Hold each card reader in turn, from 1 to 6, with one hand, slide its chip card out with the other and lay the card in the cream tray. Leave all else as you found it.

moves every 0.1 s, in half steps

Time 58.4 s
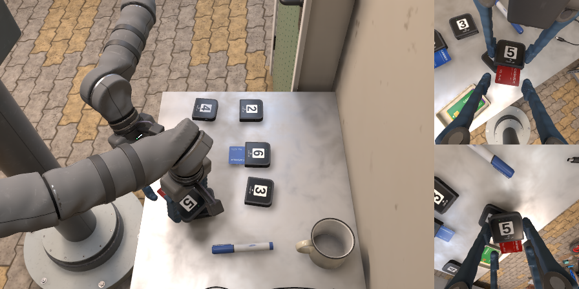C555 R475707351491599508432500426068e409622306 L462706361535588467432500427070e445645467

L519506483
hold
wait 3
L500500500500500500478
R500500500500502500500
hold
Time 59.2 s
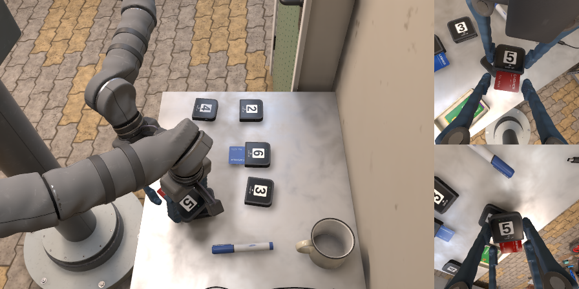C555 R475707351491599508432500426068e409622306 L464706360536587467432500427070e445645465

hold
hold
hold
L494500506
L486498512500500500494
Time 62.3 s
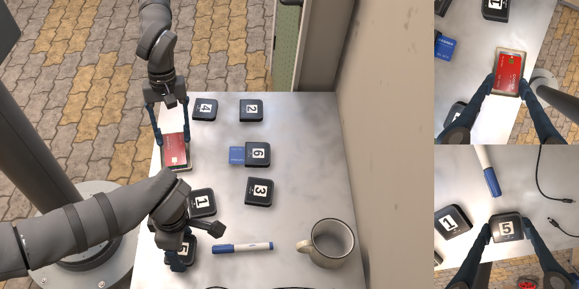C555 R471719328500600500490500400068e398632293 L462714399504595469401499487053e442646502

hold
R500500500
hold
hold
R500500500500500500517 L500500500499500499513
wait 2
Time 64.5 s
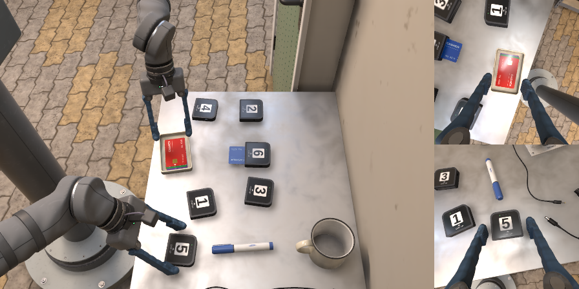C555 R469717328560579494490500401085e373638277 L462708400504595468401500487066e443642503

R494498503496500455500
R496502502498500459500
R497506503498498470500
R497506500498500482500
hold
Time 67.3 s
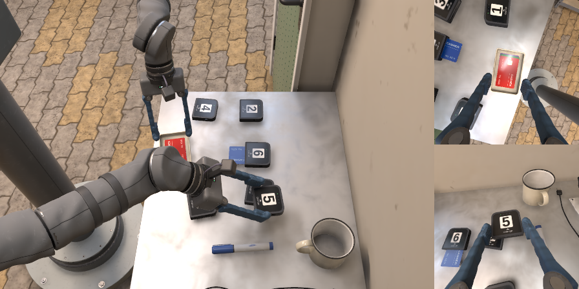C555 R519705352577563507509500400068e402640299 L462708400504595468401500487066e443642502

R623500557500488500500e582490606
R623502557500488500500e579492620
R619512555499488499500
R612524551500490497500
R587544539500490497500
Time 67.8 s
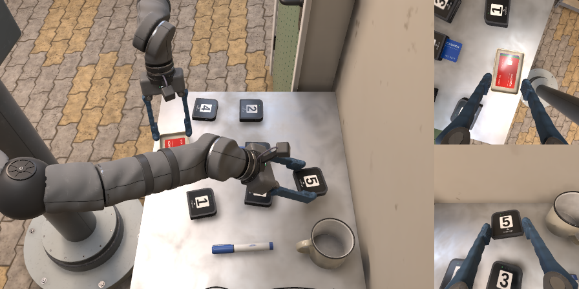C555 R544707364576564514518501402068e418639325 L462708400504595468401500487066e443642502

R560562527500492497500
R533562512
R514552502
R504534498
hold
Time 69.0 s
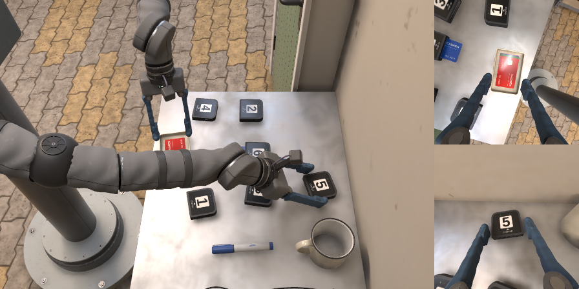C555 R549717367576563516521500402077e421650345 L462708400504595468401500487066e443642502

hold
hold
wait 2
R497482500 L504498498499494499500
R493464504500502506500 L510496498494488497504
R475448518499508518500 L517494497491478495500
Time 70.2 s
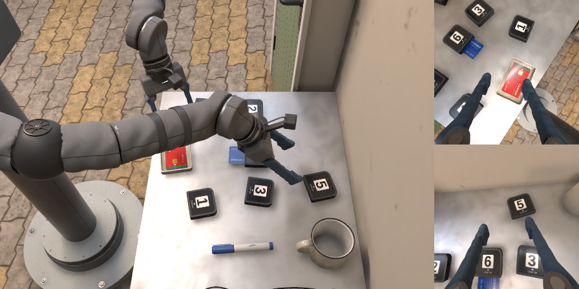C555 R534708378557582506507502400081e424633339 L469705399523589460410504457070e441644507

R405514570497520547500 L531490496483460489500
R410522566497518547500 L530490498483462489500
R428524555497516538500 L524490498486470492500
R447522541498512528500 L517494500490478493500
R469516523
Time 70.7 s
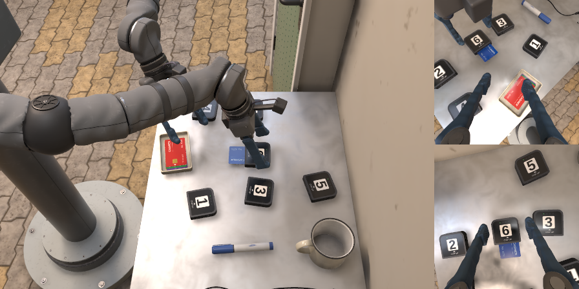C555 R518712390533594499495500400081e426631350 L474704398537583459422504437070e440647508

R485508510500502508500 L504498498
hold
hold
R500500500
hold
R500508500
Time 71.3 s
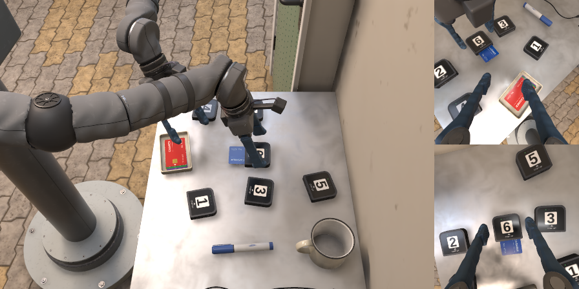C555 R517712391531595499495500400081e426632352 L474704398539582459423504436070e440648508

R499524501
R499536501
R500538500
R501528501
hold
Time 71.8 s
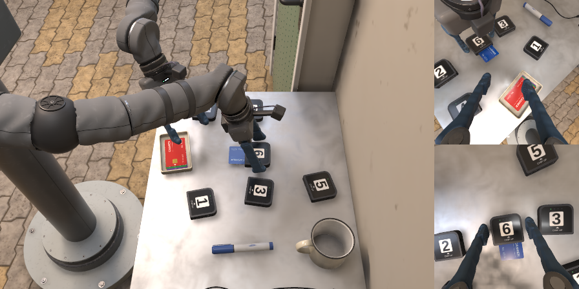C555 R517718391531595499494501400081e426636353 L474704398538583459423504436070e440648508

hold
hold
R500500500500500500478
hold
hold
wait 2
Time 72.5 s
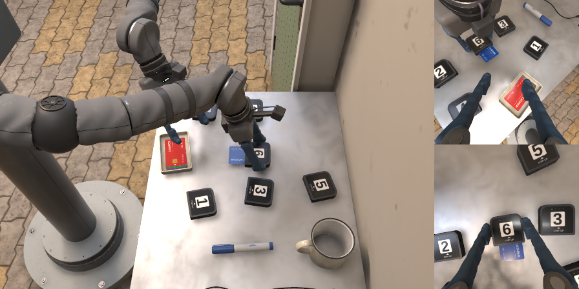C555 R517719391531595499494501400069e426636354 L474704398538582459423504436070e440648508

hold
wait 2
R499484499 L504498501497494497500
R496468499500504503500 L510496501493486496500
R490454496502514507500 L518494498490474493500
R481454493505528513500e504464507 L527490498486466492500
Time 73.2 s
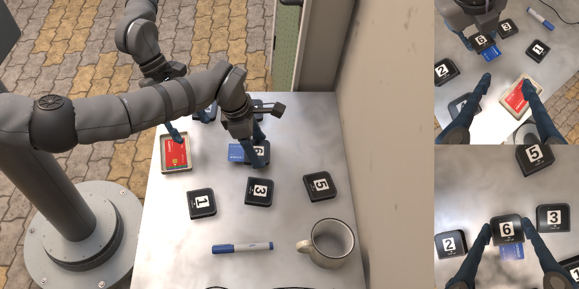C555 R517716391530595498493500400068e426634353 L475703398542581459426504433070e439649508

R471458489505536515500 L528490497483462489500
R462466488505540518500 L528488499483464489500
R453474486506540520500 L520492500488474492500
R449482484506540520500
R449486481506540520500
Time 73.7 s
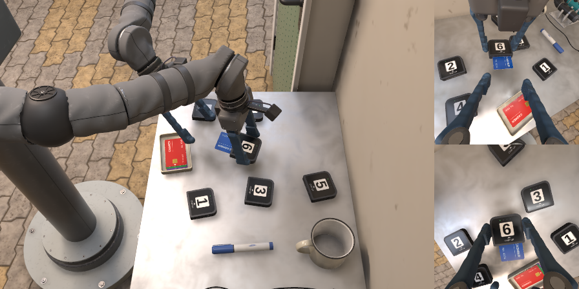C555 R509708388517598496465502406068e426627351 L481701398556574462444500417070e438654506

R452490484506538520500 L503502497
R460494487505532515500 L518510487
R471496489503524511500 L535518478
R483498495 L540518475
L535514478
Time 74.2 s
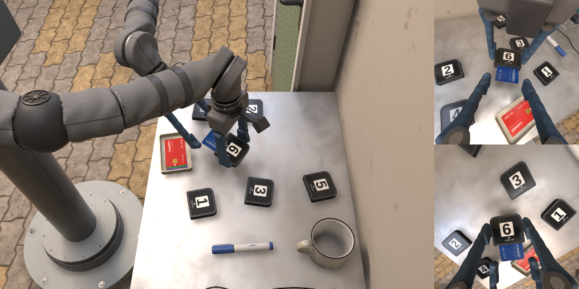C555 R501707386507600496446501416068e426625347 L485703395556574463445500417070e439655503

L521508487
L510504493
hold
hold
hold
L500500500500500500477
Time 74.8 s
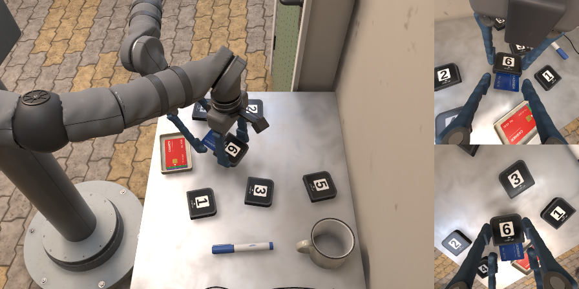C555 R501707386506600496445500416068e426625347 L488704393556574463445500417070e440655500

hold
hold
hold
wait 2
L499500501
L490496507
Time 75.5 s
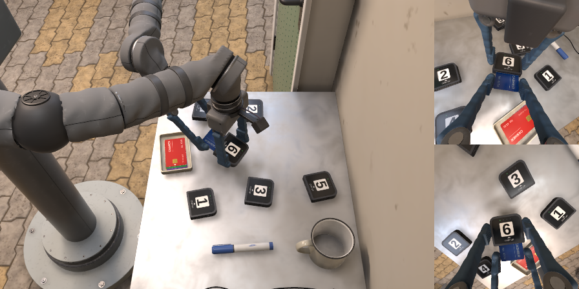C555 R501707386506600496445500416068e426625347 L488704393556574463445500417053e440655500

L478494515
L462488525
L450484532e492492537
L444484535e491490538
L448484534
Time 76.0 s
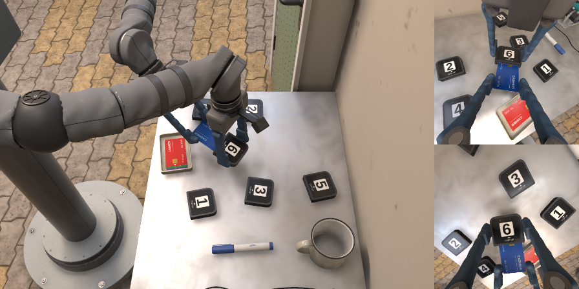C555 R501707386506600496445500416068e426625347 L482702397557573462445500417053e438655506

L467490523
hold
hold
hold
hold
R509500503499494499500 L496500499501506501500
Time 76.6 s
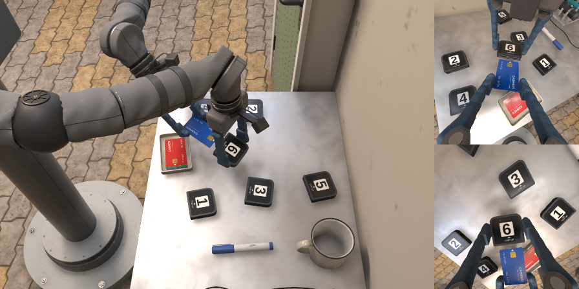C555 R501707386506600496445500416068e426625347 L476701401556574463445500417053e437654509

R517502505497486494500 L491500497504514501500
R531504511497474489500 L484500496509524505500
R544506515495466485500 L477500492512534508500
R553510517494460480500 L474502492513540510500
R556516517492458479500 L474504492513544510500
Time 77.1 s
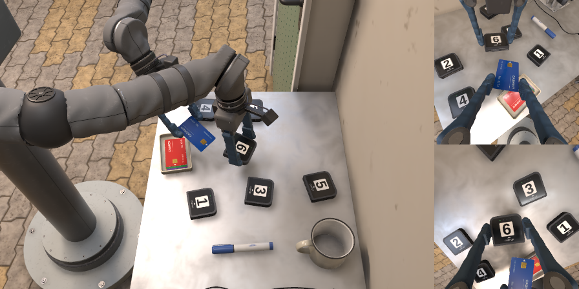C555 R506707387513599496458501409068e426628351 L473701400548577459433502426053e438650511

R553524517494456478500 L474504492513544510500
R548530516494456478500 L473506491514544511500
R537538513495460482500 L472506492516544510500
R526540511495468485500 L473508494516544510500
R514540505497480489500 L474510495514544508500
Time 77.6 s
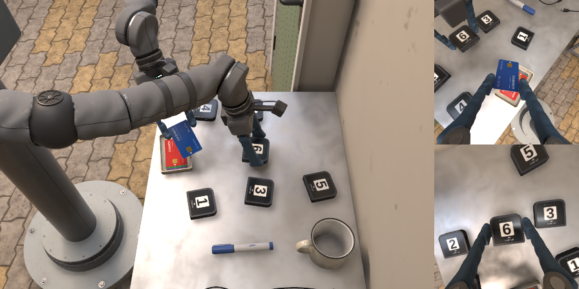C555 R516713391527596497488501401068e426634354 L468702398529584455413504451053e440645511

R506536503 L476514496514544511500
R501524499500496497500 L479518499514544511500
R500512500 L482522502513542510500
L485538505510532507500
L489552509507520504500
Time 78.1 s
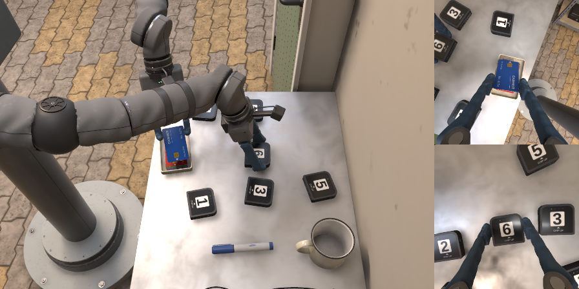C555 R517719391531595498494500400068e425636354 L463706398508591458402500482053e441643507

L493554510504510501500
L496542510
L499524507
hold
hold
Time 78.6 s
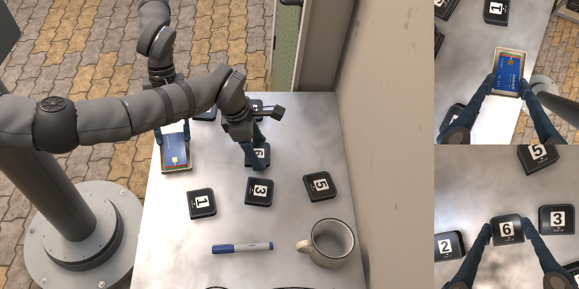C555 R517719391531595498494500400068e425637354 L462714400505591459401500487053e440647508

L500502500
hold
hold
R500500500500500500513 L500500500500500500513
hold
hold
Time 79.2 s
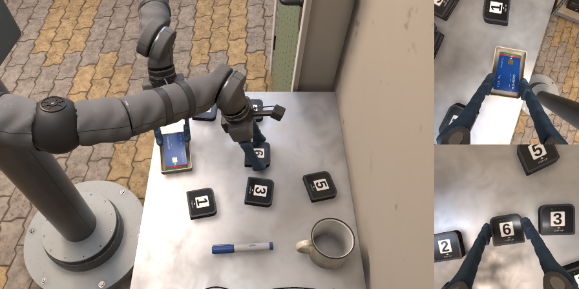C555 R517719391531595498494500400068e425637354 L462715400505591460401500487054e440647508

hold
hold
hold
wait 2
R500484500e503482497 L500484500
R497464497 L500466503500500500533
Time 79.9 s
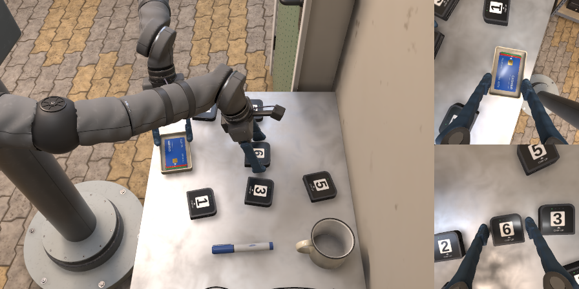C555 R517718391531595498494500400081e426636354 L462714400505591460401500487066e440647508

R491434489 L503438514
R481414476500500500517 L506420531
R471402461 L510408545
R458404449 L511408558
R449412440500500503500 L511410563
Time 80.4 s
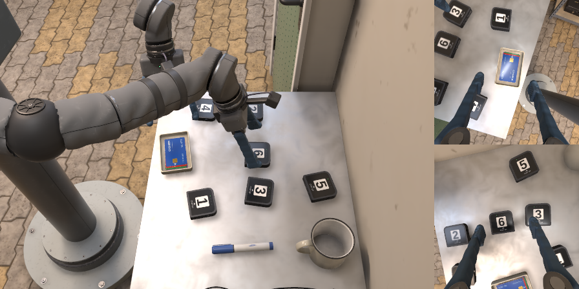C555 R513702386532595498495500400098e425623340 L463698407506591459401500487099e440638514

R448422439e471434409 L511416563
R456438447 L508432552
R467456460 L507452539
R480476478 L505474521
L502488510
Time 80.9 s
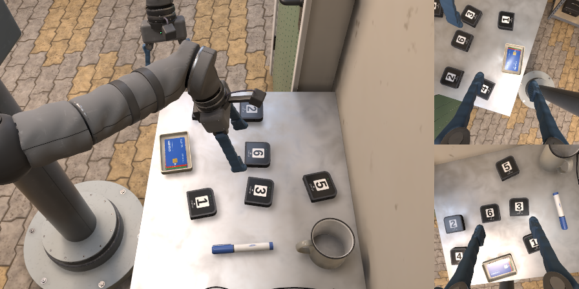C555 R505690376531595498495500400098e420613325 L465685416506591459401500487099e436630523

hold
hold
R500500500
hold
hold
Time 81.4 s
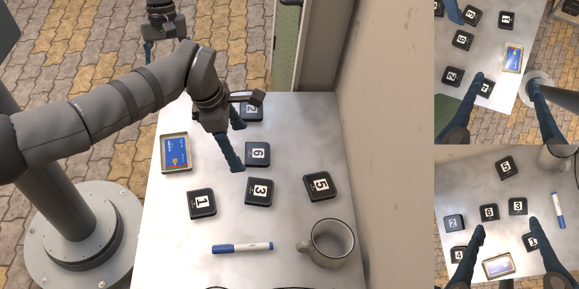C555 R504689376531595498494500400098e420613325 L465685417505591460401500487099e436630523

hold
hold
hold
hold
hold
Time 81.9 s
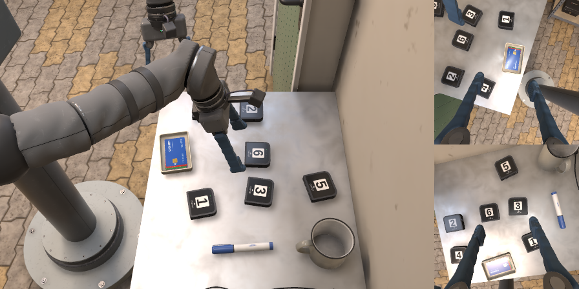C555 R504689376531595498494500400098e420613325 L465685417505591460401500487099e436630523

done
